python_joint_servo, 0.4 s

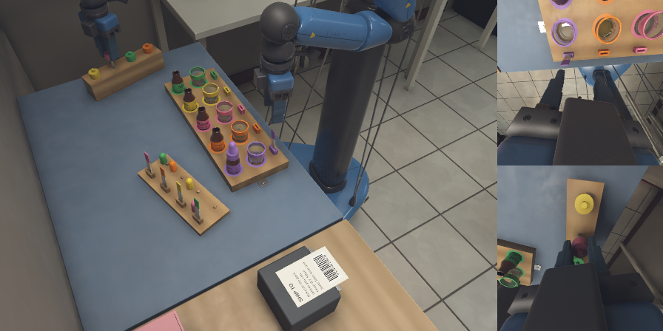R joints -5 27 73 0 -99 -34, 595 -168 110, 0 0 -100, 63 -78 0, 27. L joints 8 -26 138 0 -112 -14, 260 240 144, 0 0 -100, -10 -99 0, 51. Torso joints 801. Base. Camera 555 880 792, -22 -60 -77, -94 34 0
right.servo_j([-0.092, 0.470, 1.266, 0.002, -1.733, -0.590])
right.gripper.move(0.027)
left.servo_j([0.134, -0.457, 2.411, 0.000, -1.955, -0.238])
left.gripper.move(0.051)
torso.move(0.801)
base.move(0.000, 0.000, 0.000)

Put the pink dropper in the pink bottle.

right.servo_j([-0.119, 0.464, 1.400, 0.002, -1.865, -0.563])
right.gripper.move(0.014)
left.servo_j([0.135, -0.457, 2.411, 0.000, -1.955, -0.240])
